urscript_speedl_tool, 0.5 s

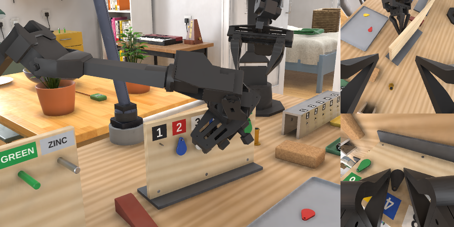R 101 300 723, 3 72 69, -73 49 -48, 23. L 182 186 856, -29 76 -58, -92 -7 38, 66. Camera 402, -1 32 95, 100 3 0

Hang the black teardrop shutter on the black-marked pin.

speedl(in_tool([0.007, -0.001, -0.004, 0.03, 0.02, -0.02]), a=5) # right
rq_move(206) # right
speedl(in_tool([0.000, 0.000, 0.000, 0.00, 0.00, 0.00]), a=5) # left
rq_move(0) # left
